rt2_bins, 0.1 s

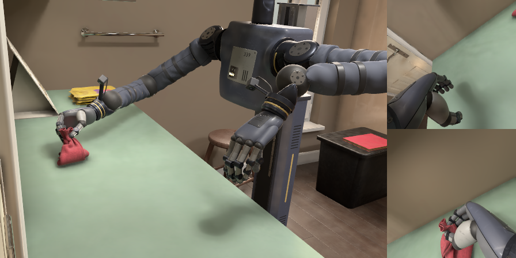R 686 -80 238, 45 82 -35, 88 -48 1, 3, tips 16 32 123, 21 54 124, 4 47 126, -13 47 121, -28 49 110. L 430 410 286, 0 0 -100, -100 -8 0, 60, tips 15 -9 124, 21 -84 125, 4 -84 125, -13 -84 121, -28 -87 109. Base. Camera 949 975 639, -53 -78 -33, -84 54 6

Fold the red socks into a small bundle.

0 128 125 127 132 126 125 255 128 128 128 128 127 128 128 128 128 128 128 128 128 128 128 128 128 128 128 128 128 96 128 128 128 128 128 128 128 128 128 128 128 128 128 128 128 128 128 128
